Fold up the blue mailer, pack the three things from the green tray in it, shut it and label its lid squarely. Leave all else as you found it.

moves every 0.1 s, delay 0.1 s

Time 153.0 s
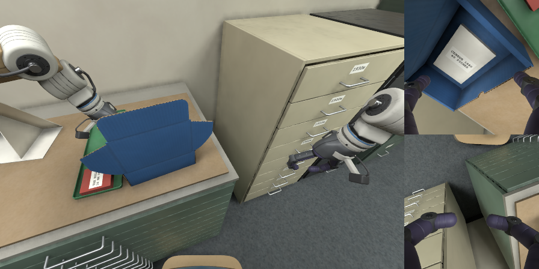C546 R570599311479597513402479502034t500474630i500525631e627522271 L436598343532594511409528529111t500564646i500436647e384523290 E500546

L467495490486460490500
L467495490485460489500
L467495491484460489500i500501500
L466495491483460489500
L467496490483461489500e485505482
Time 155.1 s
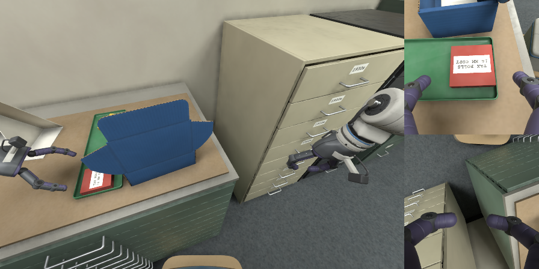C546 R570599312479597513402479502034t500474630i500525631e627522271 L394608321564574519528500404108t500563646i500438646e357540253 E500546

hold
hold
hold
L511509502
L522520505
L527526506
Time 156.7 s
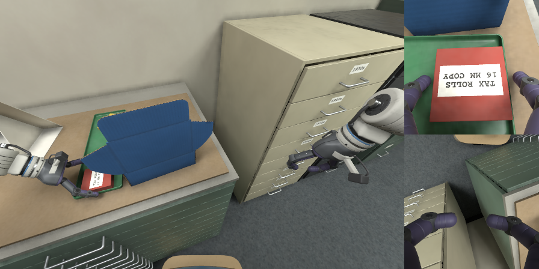C546 R570599312479597513402479502034t500474630i500525631e627522271 L406627324564574519529500404107t500562646i500439646e360546260 E500546

Lt500489500i500512500
Lt500492500i500505500
Lt500502501i500506501
Lt500493501i500520500
Lt500483501i500534498
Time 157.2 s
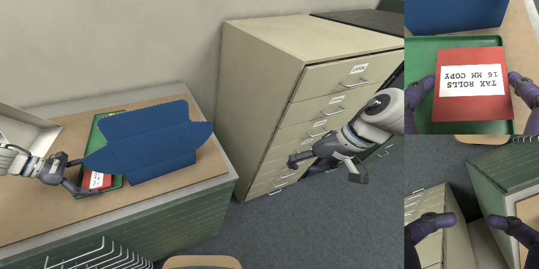C546 R570599312479597513402479502034t500474630i500525631e627522271 L406627324564574519529500404091t500556647i500448647e360546260 E500546

Lt500478500i500534497
L501497498t500473498i500536495
L501489498i500535494
L500479499
L499472498t500477499i500535495
L497469497t500478499i500533496
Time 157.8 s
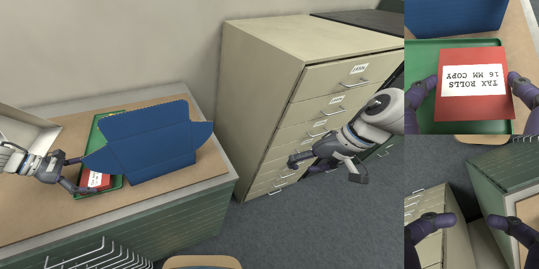C546 R570599312479597513402479502034t500474630i500525631e627522271 L406623324564574519529500404087t500554647i500450647e359545259 E500546

L495468497t500480499i500531496
L495467500t500481499i500529497
L500467514497501500500t500482499i500528497e505489520
L504467529494502499500i500527497e515485543
L506465538492502499500t500483500i500526498
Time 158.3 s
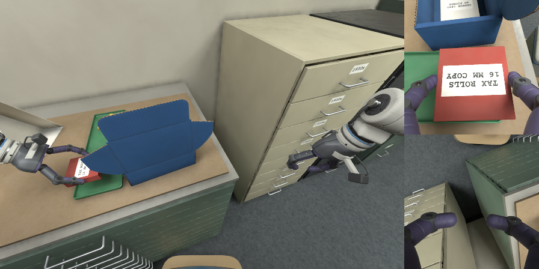C546 R570599312480597513402479502034t500474630i500525631e627522272 L405606328564575517528498404088t500554646i500450647e361539263 E500546

L510468537493502500500t500484500i500525498
L526481526497500501500i500524498
L542494515501498501500
L549503507503497501500
L550505507503496500500i500523498
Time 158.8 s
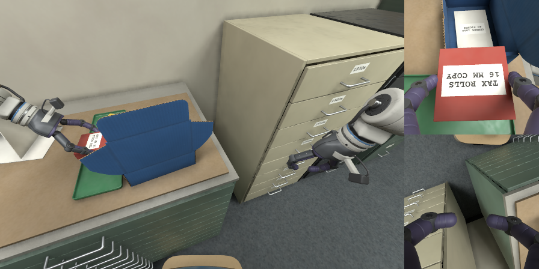C546 R570599311479597513402479502034t500474630i500525631e627522270 L414596340564576512528491404088t500554646i500450647e368535276 E500546

L550505509503496500500
L550505510504497500500e510508515
L552505509504497500500i500524498e513507518
L551505508504496499500e515509519
L551505507503496499500e519509521
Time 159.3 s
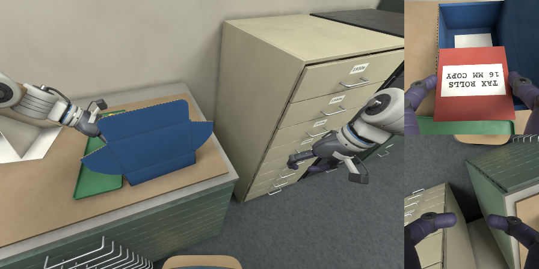C546 R570599312479597513402479502034t500474630i500525631e627522271 L443600346562576520534497406088t500554646i500449647e374541283 E500546

L547505507503497500500
L530503504502498500500
hold
hold
hold
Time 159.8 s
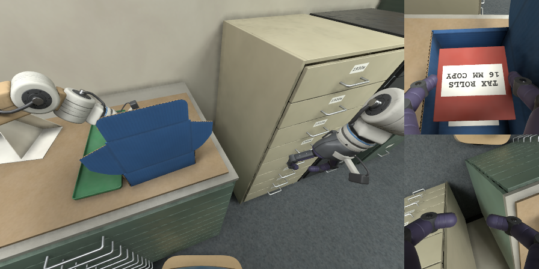C546 R570599311479597513402479502034t500474630i500525631e626522271 L458602348562575525538500407088t500554646i500449647e379543289 E500546

hold
hold
L499499499
hold
hold
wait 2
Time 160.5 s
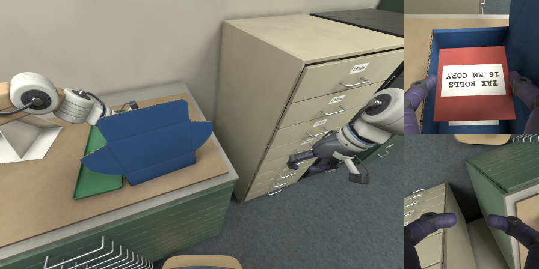C546 R570599311479597513402479502034t500474630i500525631e627522271 L458602349562574525538500407088t500554646i500449647e379543289 E500546

L501501499
L502511499
L503521499
L503526500
L502528500
L502528500
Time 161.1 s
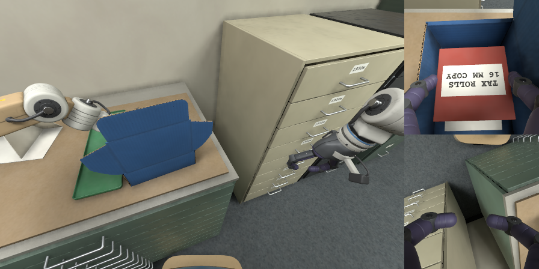C546 R570599312479597513402479502034t500474630i500525631e627522271 L459612349562575525537500407088t500554646i500449647e381549290 E500546

L502526499
L502522499
L501517499t500487500i500519499e505507502
L500509499t500496500i500506500
Lt500501500i500499500
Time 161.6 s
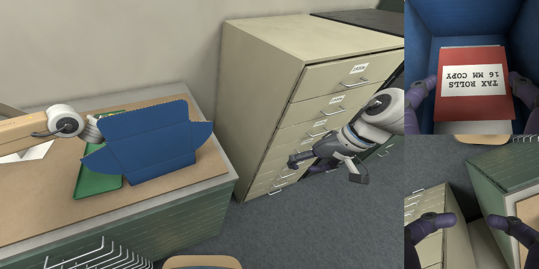C546 R570599311479597513402479502034t500474630i500525631e627522271 L460624349562574525537500407089t500554646i500449647e383554290 E500546

Lt500503500i500497500
Lt500505500i500495500
Li500494500
Lt500502500i500496500
Lt500499500
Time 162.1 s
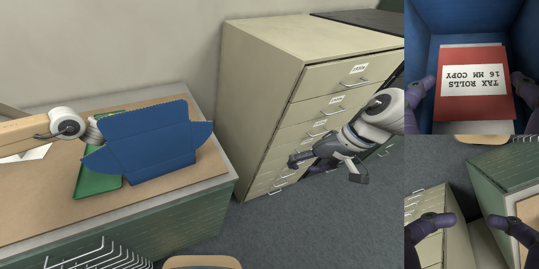C546 R570599312479597513402479502034t500474630i500525631e627522271 L460624349562574525538500407100t500560646i500443647e383554290 E500546

hold
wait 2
L498493498
L497488498
L497485498
L497483497
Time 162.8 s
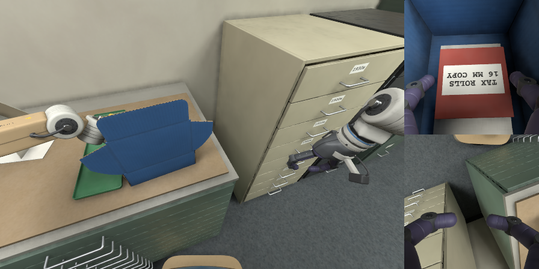C546 R570599311479597513402479502034t500474630i500525631e627522271 L460622349562574525538500407100t500559646i500442647e382552290 E500546

L496472496
L494459497
L493454496
L490456495501501501500t500499500i500501500e493477497
L475474494506505506500t500495501i500507501e488479490
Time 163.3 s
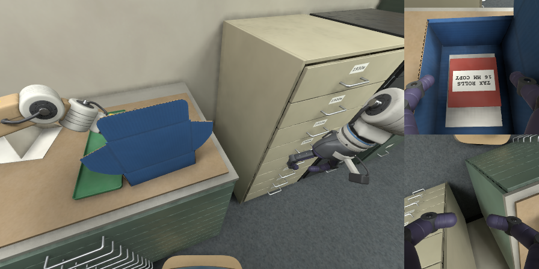C546 R570599311479597513402479502034t500474630i500525631e627522271 L457604348562574526538501407100t500559646i500442647e377543287 E500546

L458492492510509512500t500497500i500503500
L449501490512511515500t500494501i500509501
L447502490513511516500t500498500i500501500
L448503491512512517500t500496500i500508500
L448503491511512517500t500499499i500499499
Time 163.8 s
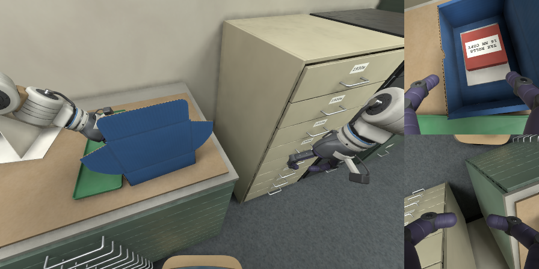C546 R570599312479597513402479502034t500474630i500525631e627522271 L434601345549581532519526405087t500553647i500449647e367538276 E500546

L449503491510512517500t500497500i500507500
L449503491510512518500t500499500i500498500
L449502491509513519500
L448502491508513519500t500501500i500499500
L450502491507513518500t500497500i500506500e493496482
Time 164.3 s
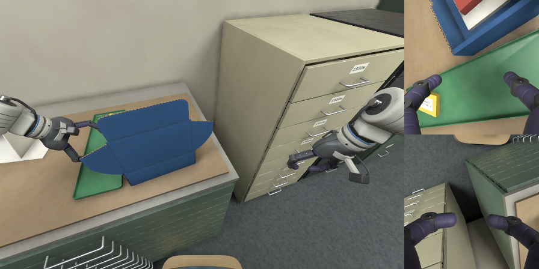C546 R570599312479597513402479502034t500474630i500525631e627522271 L405603341531587539486545412083t500551646i500451647e361537264 E500546

L450502491507513518500i500502500
L449503491506513519500t500492500i500509500
L452503491505512519500t500501500i500500499
L471501494503507512500t500496500i500508499
L490500498t500502500i500496500
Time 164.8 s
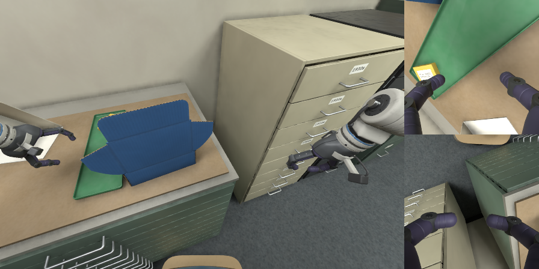C546 R570599312479597513402479502034t500474630i500525631e627522271 L379606338512589545453545424073t500547646i500457647e358537254 E500546

L500499499500500501500
L502498499i500494500
B500500499
B498502493
B494507482
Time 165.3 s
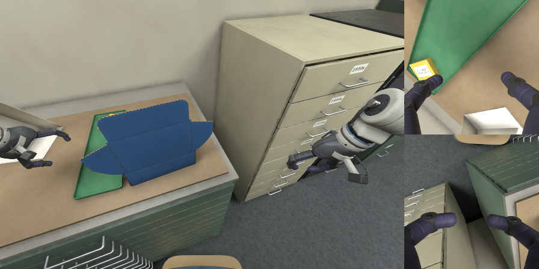C546 R570599312479597513402479502034t500474630i500525631e627522270 L378606338511589545451544425077t500547646i500453647e357537255 E500546

B490511468
B487516455
B484520444
B481524434
B479525428
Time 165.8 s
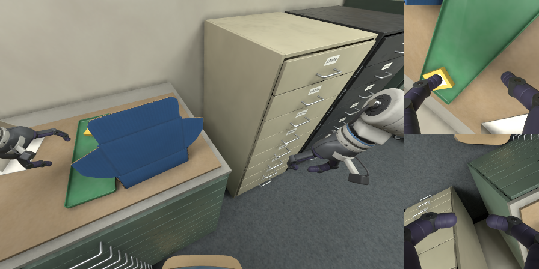C546 R570599312479597513402479502034t500474630i500525631e626522266 L378606338511589545451544425078t500547646i500453647e356537257 E500546

B478527424
B478528423
B478527425
B479525428
B481524433
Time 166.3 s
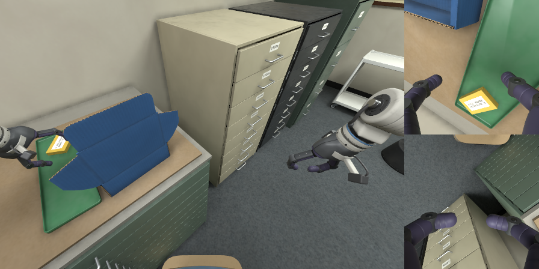C546 R570599312479597513402479502034t500474630i500525631e627523267 L378606338511589545451544425078t500547646i500453647e357537257 E500546

B483520443
B486517452
B490512465
B494508478
hold
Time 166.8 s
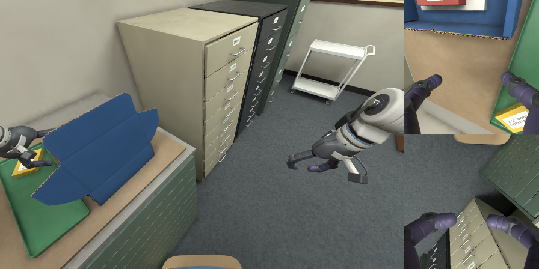C546 R570599312479597513402479502034t500474630i500525631e627523271 L378606338511589545451544425078t500547646i500453647e358537256 E500546

hold
L501498499
hold
hold
L479499496500507508500
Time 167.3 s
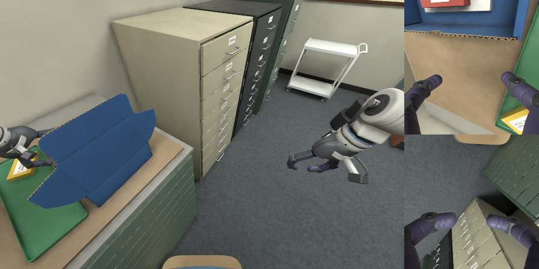C546 R570599312479597513402479502034t500474630i500525631e627522271 L378606338511589545451544425078t500547646i500453647e357537254 E500546

L456500494499513515500
L446500493498516518500
L447500493497516519500
L446500493496517519500
L447500493495516519500
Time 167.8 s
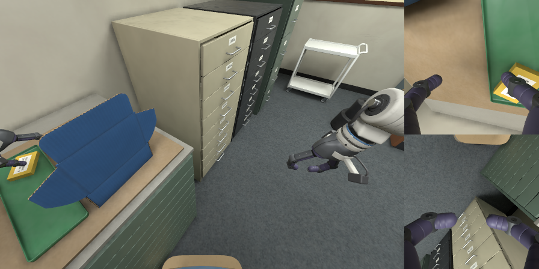C546 R570599312479597513402479502034t500474630i500525631e627522271 L355607336498591541425526439078t500547646i500453647e357537254 E500546

L446500493495516519500
L450500493495515517500
L469500495496510511500
hold
L500498499
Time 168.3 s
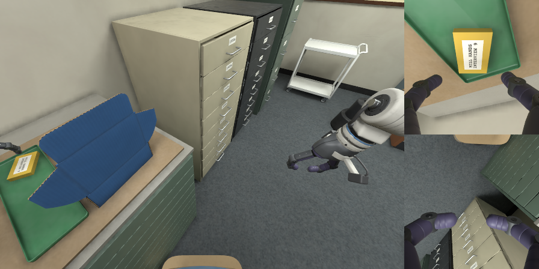C546 R570599312480597513402479502034t500474630i500525631e627522271 L332608334485592537409502458078t500547646i500453647e358537257 E500546

hold
hold
hold
L502498499
L502497500
hold
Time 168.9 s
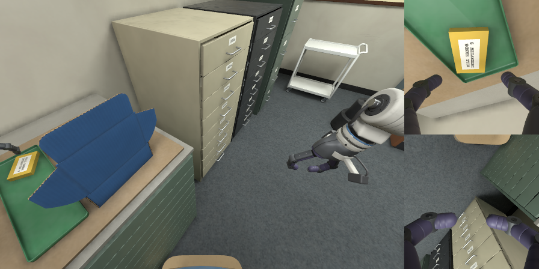C546 R570599312480597513402479502034t500474630i500525631e627522271 L332608334483591537409500458078t500547646i500453647e358537257 E500546

hold
hold
L499512505
L497525511
L496531514
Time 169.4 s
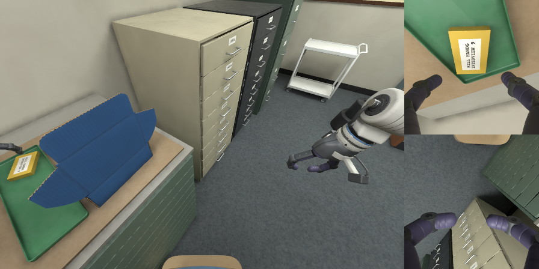C546 R570599312479597513402479502034t500474630i500525631e627522271 L331613337483592537409500458078t500547646i500453647e360538261 E500546

L496529513e509508524
L497522508501501501500
L499514503
L501512499
L501511499
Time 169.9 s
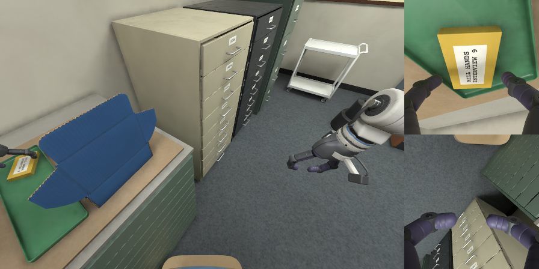C546 R570599312479597513402479502034t500474630i500525631e627523271 L329625341483591537409500459078t500547646i500453647e363542267 E500546

L501512500
L501511499
L501506499
hold
hold
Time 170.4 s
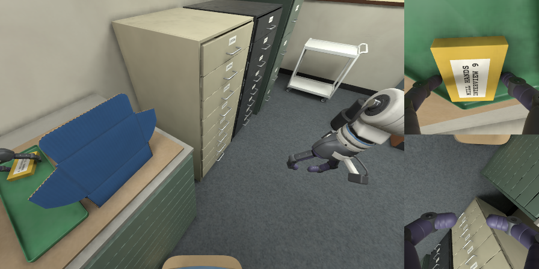C546 R570599312479597513402479502034t500474630i500525631e627523271 L329630341483591537409500459078t500547646i500453647e363545268 E500546

Lt500495497i500506497
Lt500490491i500511490
Lt500493497i500506500
Lt500490500i500514500
Lt500483500i500526499
Lt500479497i500534493
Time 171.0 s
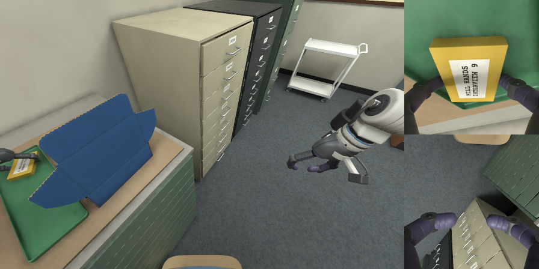C546 R570599312479597513402479502034t500474630i500525631e627522271 L329630341483591537409500459065t500541643i500459644e363545268 E500546

L501497499t500479496i500532493
L501489499t500478494i500531491
L502479499
L502471497
L502467496
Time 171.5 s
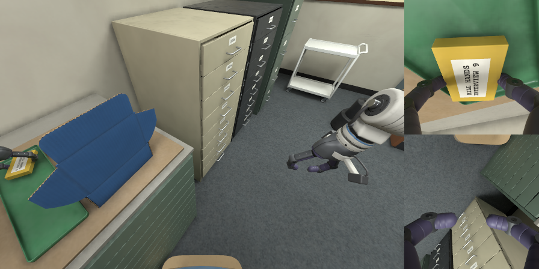C546 R570599312480597513402479502034t500474630i500525631e627522271 L329624341483591538409500459063t500540643i500461645e362542266 E500546

L503466495
L506467495499501500500
L519476497498507500500
L533484498498513499500
L540488499498516499500
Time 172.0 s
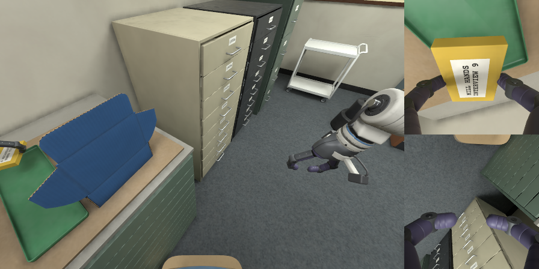C546 R570599312480597513402479502034t500474630i500525631e627523271 L334610339486592537406499465063t500540643i500460645e360537262 E500546

L541489499498517499500
L542490498498517499500
L542490498498517499500
L542489499499518499500
L542489499499518499500e502493503
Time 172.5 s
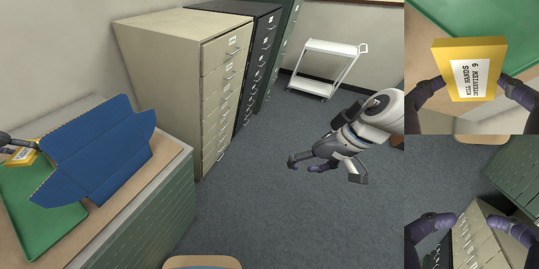C546 R570599312480597513402479502034t500474630i500525631e627522271 L353606339496593537400499492063t500540643i500460645e359536260 E500546

L542489499500517499500
L542490498500517499500
L546495498500515499500
L550499499500514499500
L551502499501513499500
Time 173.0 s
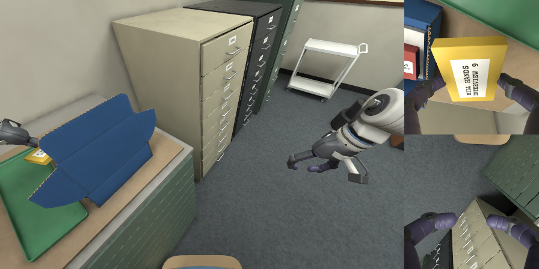C546 R570599312480597513402479502034t500474630i500525631e627522271 L379602338509593536403500524063t500540643i500460645e360534262 E500546

L552502498501513499500
L551502498501513499500
L552502498501513499500
L551502499502513499500e510498520
L547502498502512499500e510498519
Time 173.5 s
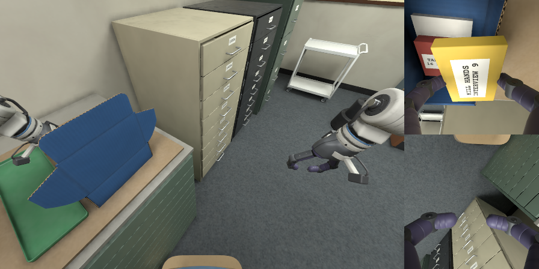C546 R570599312480597513402479502034t500474630i500525631e627522271 L403604337517592535410500544063t500540643i500460645e363534268 E500546

L531500498501508499500e507498513
Le503499505
L501498499
hold
hold
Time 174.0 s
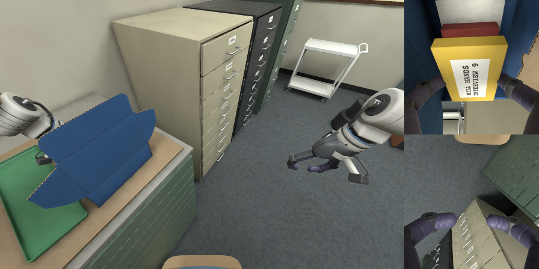C546 R570599312479597513402479502034t500474630i500525631e627522271 L416604337522592534416500554063t500540643i500460645e366533273 E500546

hold
L500501500
L500511501
L501521502
L503527502
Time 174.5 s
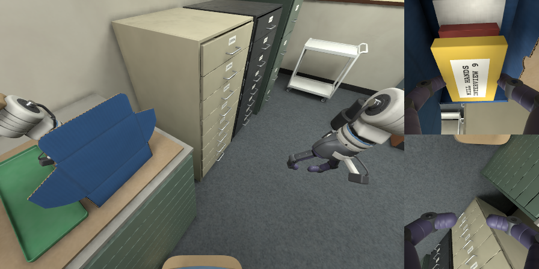C546 R570599312479597513402479502034t500474630i500525631e627522271 L416609338522592534416500554063t500540643i500460645e366535274 E500546

L503526502t500480496
L502522501
L500516500t500484497i500524494
L500508499t500495499i500508499
L500502498t500501502i500499502
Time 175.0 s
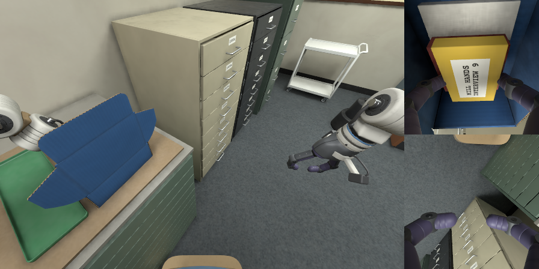C546 R570599312479597513402479502034t500474630i500525631e627522271 L417620339522592534416500554063t500540643i500460644e368539276 E500546

Lt500503503i500497503
Li500498502
Lt500500501
hold
hold
L500493498
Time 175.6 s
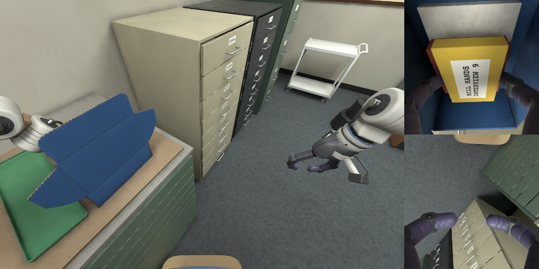C546 R570599312479597513402479502034t500474630i500525631e627522271 L417620339522592534416500554069t500543646i500457647e367540276 E500546

L500487498
L499484498
L499483497t500501500
L499477496t500502500i500499500
L498471494i500498500
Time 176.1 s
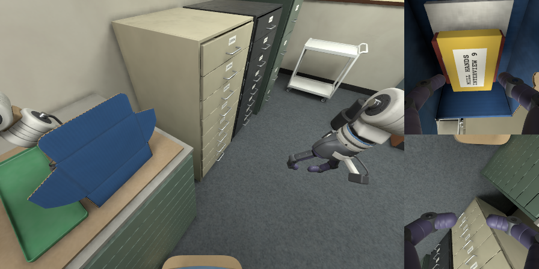C546 R570599312479597513402479502034t500474630i500525631e627522271 L416614338522591534416500554069t500543646i500457647e367538274 E500546

L497468493t500502500
L497469493i500498500e498485495
L498480496500500500500
L500492498
hold
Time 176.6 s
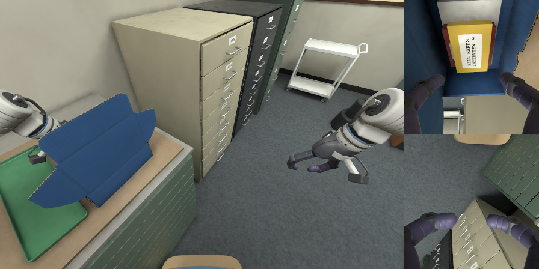C546 R570599312479597513402479502034t500474630i500525631e627522271 L415601336522591535416500554074t500545646i500455647e365532271 E500546

hold
L500499499
hold
hold
L500499498
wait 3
B500500502
B502498508
